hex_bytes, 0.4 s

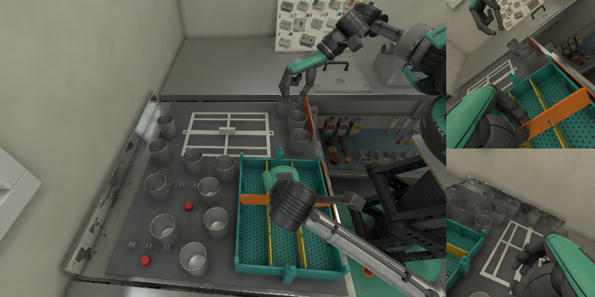R 184 425 570, -12 96 -25, -99 -9 12, 13, tips 15 33 124, 24 61 125, 6 61 125, -10 40 66, -21 39 59. L 121 515 294, 7 99 9, -7 10 -99, 0, tips 15 -39 124, 24 -52 125, 6 -53 125, -10 -43 56, -22 -41 51. Base. Camera 624, -5 74 67, 100 7 0

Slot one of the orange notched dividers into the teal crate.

800800800800800800DC48008008008008008008008008008008008008008008007FE80487980277D80EFFF800800800800800800800800800800800800800800800800800800
